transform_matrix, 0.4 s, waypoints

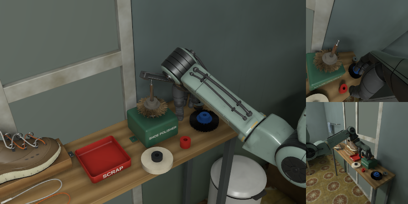R 529 -29 150, 1 0 -100, 54 -84 0, 48, tips 19 22 148, 31 89 150, 8 90 150, -13 48 80. Camera -111 525 827, 65 -45 -61, -58 -82 -2
matrix: 0.842 0.540 0.007 0.529 0.540 -0.842 -0.001 -0.029 0.005 0.004 -1.000 0.150; gripper: 0.048; thumb: 0.019 0.022 0.148; index: 0.031 0.089 0.150; middle: 0.008 0.090 0.150; ring: -0.013 0.048 0.080

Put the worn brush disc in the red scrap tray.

matrix: 0.592 0.806 0.005 0.628 0.806 -0.592 -0.002 0.006 0.002 0.005 -1.000 0.239; gripper: 0.049; index: 0.031 0.090 0.150; middle: 0.008 0.091 0.150; ring: -0.014 0.048 0.080
